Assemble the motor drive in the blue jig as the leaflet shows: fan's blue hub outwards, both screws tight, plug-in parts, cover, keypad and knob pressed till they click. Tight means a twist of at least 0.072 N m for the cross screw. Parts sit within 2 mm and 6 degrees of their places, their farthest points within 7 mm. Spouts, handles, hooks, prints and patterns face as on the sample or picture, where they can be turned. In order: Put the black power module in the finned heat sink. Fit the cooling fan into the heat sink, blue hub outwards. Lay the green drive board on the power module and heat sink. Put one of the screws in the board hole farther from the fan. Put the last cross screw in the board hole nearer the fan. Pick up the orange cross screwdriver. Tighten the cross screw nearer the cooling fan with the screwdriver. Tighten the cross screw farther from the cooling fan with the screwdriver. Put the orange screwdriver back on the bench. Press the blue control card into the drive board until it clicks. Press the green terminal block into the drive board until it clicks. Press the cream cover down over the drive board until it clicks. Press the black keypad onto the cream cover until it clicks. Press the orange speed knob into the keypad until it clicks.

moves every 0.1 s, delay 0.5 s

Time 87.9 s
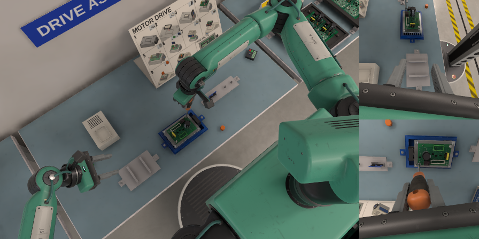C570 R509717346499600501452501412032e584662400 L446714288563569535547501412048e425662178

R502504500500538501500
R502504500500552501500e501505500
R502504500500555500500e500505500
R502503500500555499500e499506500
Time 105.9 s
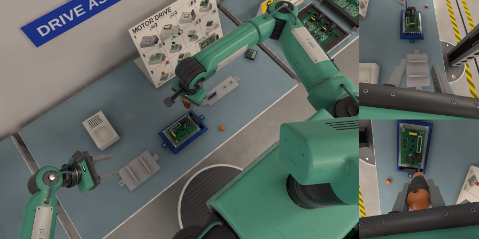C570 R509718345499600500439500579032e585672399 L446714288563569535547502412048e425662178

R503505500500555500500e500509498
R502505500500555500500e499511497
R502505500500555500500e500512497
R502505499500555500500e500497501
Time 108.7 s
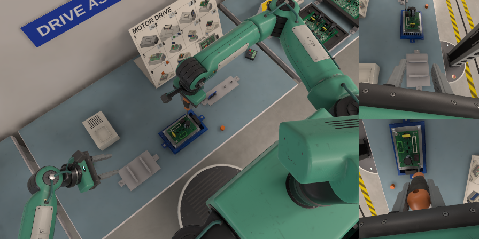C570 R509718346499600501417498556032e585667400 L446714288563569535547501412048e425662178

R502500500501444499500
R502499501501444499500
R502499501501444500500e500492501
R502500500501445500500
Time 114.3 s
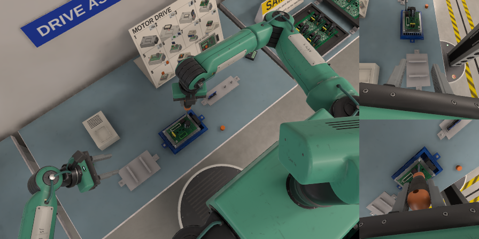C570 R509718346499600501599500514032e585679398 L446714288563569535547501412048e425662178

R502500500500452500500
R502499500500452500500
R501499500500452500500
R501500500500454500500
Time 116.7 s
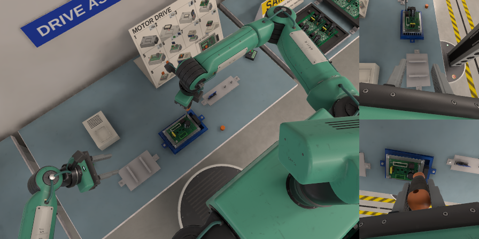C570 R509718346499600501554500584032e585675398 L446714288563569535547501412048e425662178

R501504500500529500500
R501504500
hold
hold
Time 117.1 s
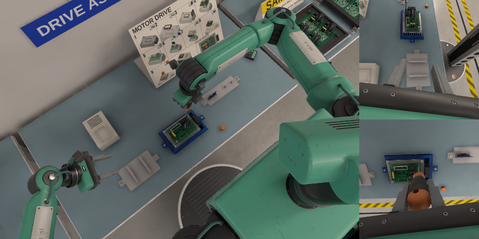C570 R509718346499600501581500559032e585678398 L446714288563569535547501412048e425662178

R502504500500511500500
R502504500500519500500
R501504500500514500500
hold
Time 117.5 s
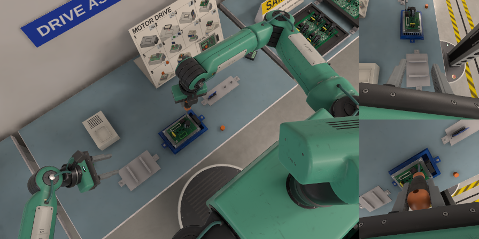C570 R509719346499600501596500529032e585679398 L446714288563569535547501412048e425662178

hold
hold
R502501500500495501500
R502498500500486501500
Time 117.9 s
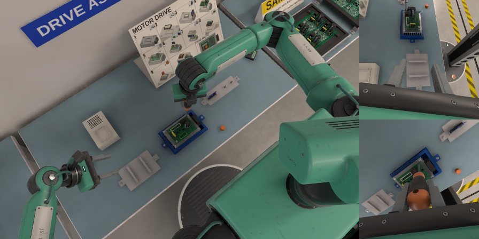C570 R509719346499600501599501514032e585680397 L446714288563569535547501412048e425662178

R502497500500472500500
R501497499501459500500
R501498499501453500500
R502499499500452500500
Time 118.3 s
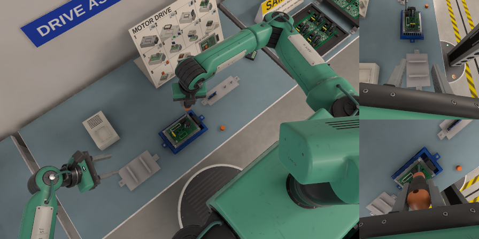C570 R509719346500600501599500513032e585680397 L446714288563569535547501412048e425662178

R502499500500452500500
R501499500500452500500
R501499500500452500500
R501500499500454500500
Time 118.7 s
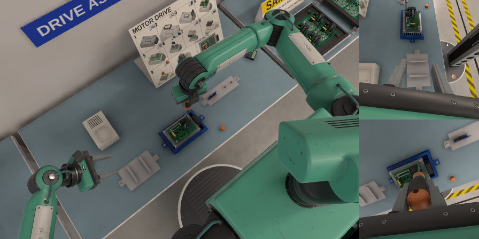C570 R509718346499600502576500565032e585677398 L446714288563569535547501412048e425662178

R502503499500464500500
R502505500500475500500
R502505500500487499500
hold
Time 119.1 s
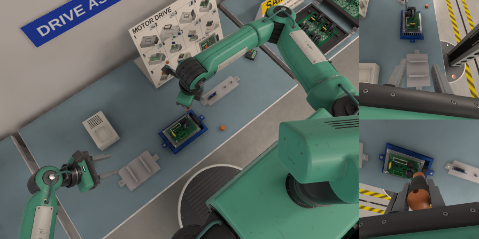C570 R509718346499600501515499599032e585674399 L446714288563569535547501412048e425662178

hold
hold
R503504500500517500500
R503504500500533500500
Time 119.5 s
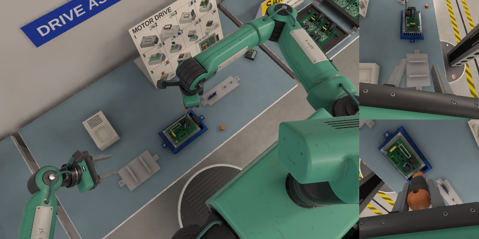C570 R509718346498600501476499597032e585673399 L446714288563569535547501412048e425662178

R502504500500539500500e499505499
R502504500500539499500
R502504500499540500500
R502504500499537500500
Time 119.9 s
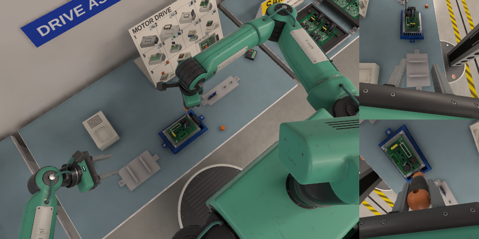C570 R509718346499600501477499597032e585673399 L446714288563569535547501412048e425662178

R502504500500524500500
hold
hold
hold
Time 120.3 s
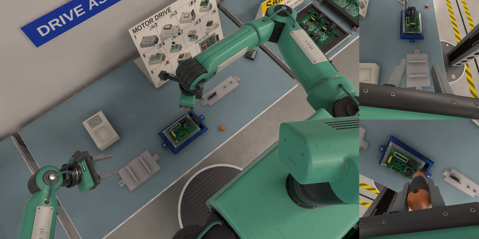C570 R509719346499600501532499595032e585675399 L446714288563569535547501412048e425662178

R502504500499520500500
R502504500499540500500
R502504500500547500500
R502504500500544500500
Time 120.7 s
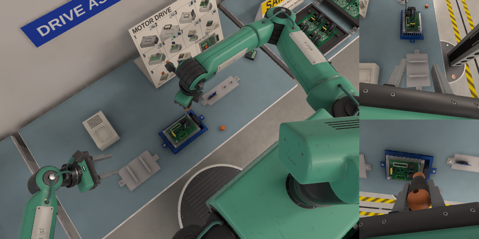C570 R509719346499600501557500582032e585676398 L446714288563569535547501412048e425662178

R502504500500529500500
hold
R502504500500503500500
hold
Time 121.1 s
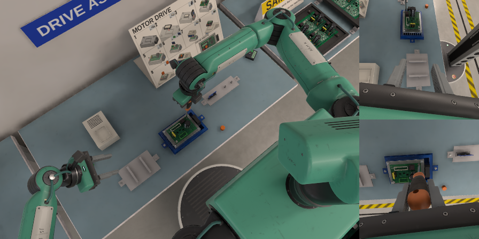C570 R509719346499600501582500557032e585678398 L446714288563569535547501412048e425662178

R501504500500500500500
R501501500500494500500
R502497500500486500500
R502497500500473500500
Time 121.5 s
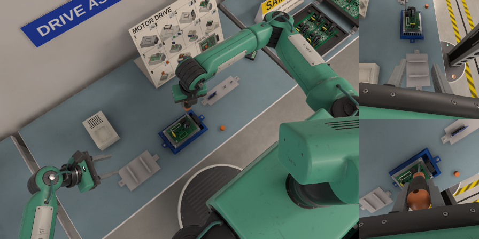C570 R509719346499600501596500527032e585680397 L446714288563569535547501412048e425662178

R502497500500460500500
R502498499500453500500
R501499499500452500500
R501500500500452500500
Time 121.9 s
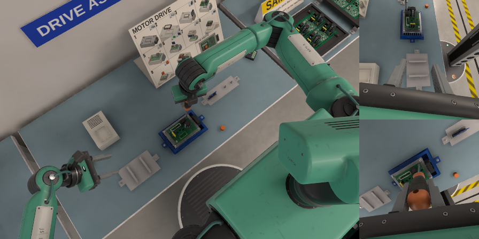C570 R509718346499600501591500541032e585679398 L446714288563569535547501412048e425662178

R501499500500452500500
R502499500500452500500
R502500500500453500500
R502503499500463500500
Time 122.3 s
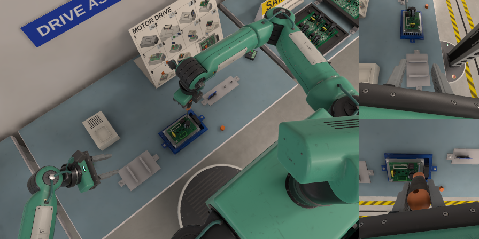C570 R509718346499600501552500586032e585676398 L446714288563569535547501412048e425662178

R501506500500476500500e499497500
R501506500500488500500
R501506500500496500500
hold
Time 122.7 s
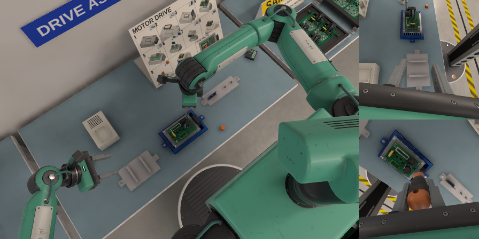C570 R509718346499600501483499599032e585673399 L446714288563569535547501412048e425662178

hold
R502506500500516501500
R502506500500532501500
R502506500500538501500
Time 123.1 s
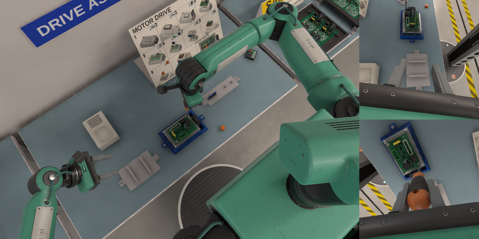C570 R509718346499600501461499592032e585671399 L446714288563569535547502412048e425662178

R501506500500538501500
R501506500500538500500
R501506500500536501500
R501506500500523501500
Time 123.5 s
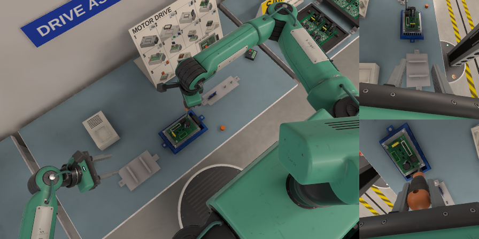C570 R509718346499600501482499598032e585672399 L446714288563569535547501412048e425662178

R501506501500509501500
hold
hold
R501506500501521501500
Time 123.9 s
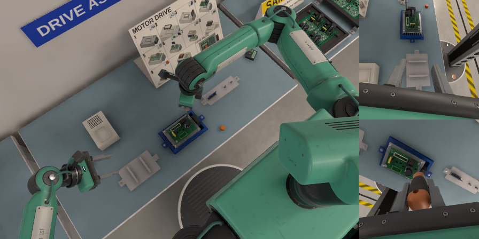C570 R509718346500600501539499592032e585675398 L446714288563569535547501412048e425662178

R502506500501541501500
R502506500500549501500
R501506501500547501500
R501506500500530501500
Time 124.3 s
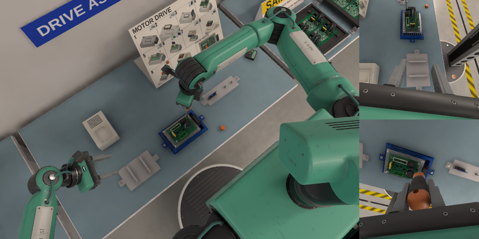C570 R509718346500600501545500589032e585675398 L446714288563569535547502412048e425662178

R502503500500511500500
hold
hold
R502503500500517500500e501497501
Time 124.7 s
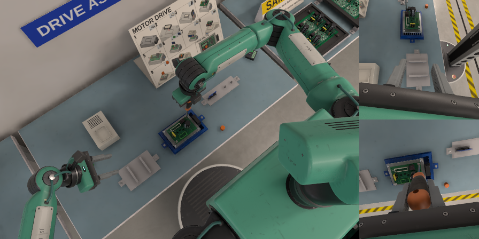C570 R509719346499600501587500549032e585679398 L446714288563569535547501412048e425662178

R502503500500531500500e499489502
R502503500500524500500
hold
hold
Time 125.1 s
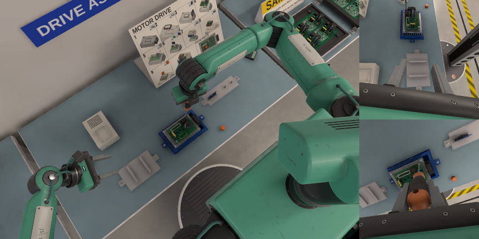C570 R509719346499600501591501540032e585680397 L446714288563569535547502412048e425662178

hold
R502502500500496500500
R502501500500491500500
R502497500
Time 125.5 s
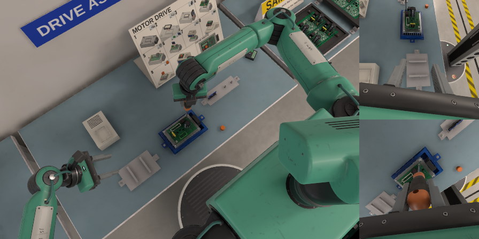C570 R509719346499600501599501513032e585677398 L446714288563569535547501412048e425662178

R502493499500498500500
R501493499
hold
hold
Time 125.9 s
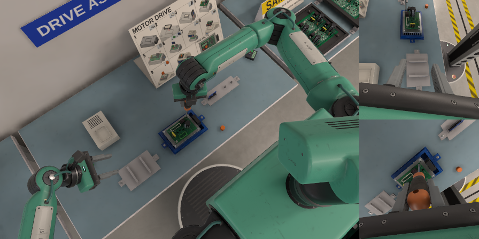C570 R509719346499600501598501519032e585676398 L446714288563569535547501412048e425662178

hold
R502492500
R502483500500499500500
R500475496500497500500e493478502
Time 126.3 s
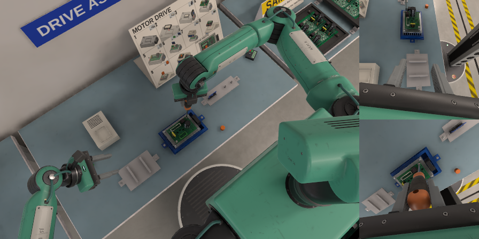C570 R509717346499600501598501521032e585675398 L446714288563569535547501412048e425662178

R498471490500494500500e487466501
R495473482500489500500e481469498
R492479476500485499500e474483493
R490486473500483499500e472492491
R490491472499482500500
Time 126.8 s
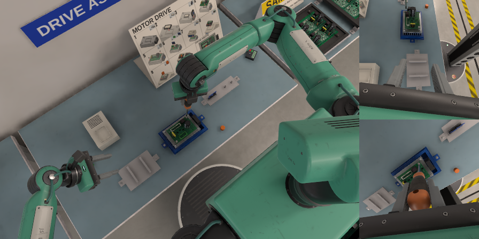C570 R509712346499600501598501522032e584671399 L446714288563569535547501412048e425662178

R491497471499482500500
R492501472500482500500
R491509473500483500500
R492516474499484501500
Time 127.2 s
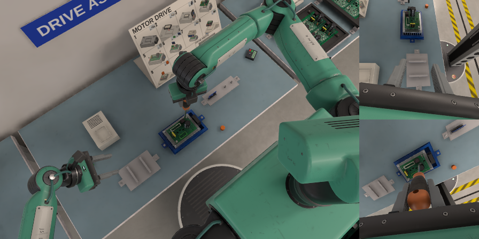C570 R506702337500600501592500539032e573661397 L446714288563569535547501412048e425662178

R495523483499489501500
R499525492500495500500
R501522498
R502516499500496500500
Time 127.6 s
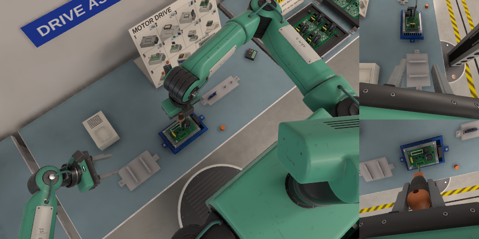C570 R501702325500600501578499562032e562662391 L446714288563569535547501412048e425662178

R502509500500477500500
R501502500500457501500
R501499500500448501500
R502499500500446500500
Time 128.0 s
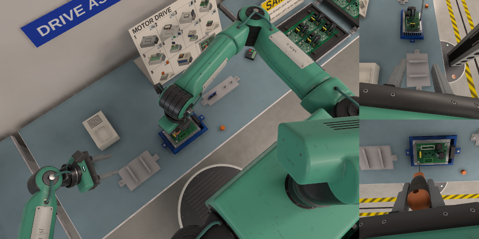C570 R499712319500600500569500572032e559667389 L446714288563569535547501412048e425662178

R502499500499445500500
R501499499499445500500
R502499500500446500500
R502499500500446500500
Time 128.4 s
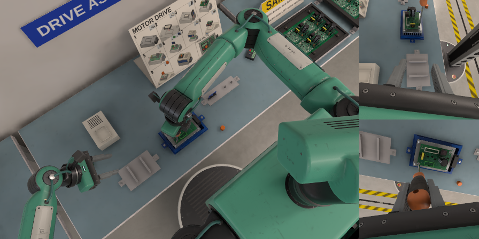C570 R499716319500600500532500595032e559667389 L446714288563569535547501412048e425662178

R502499500500445500500
R501499499500445500500
R501499499499445500500
R502499500499446500500
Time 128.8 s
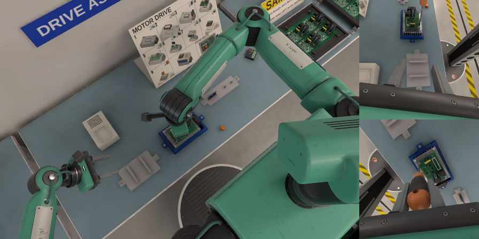C570 R499716319500600500453500588032e559665389 L446714288563569535547501412048e425662178

R502499500500446501500
R502498500500445501500
R502498500500445500500
R501499500500445500500
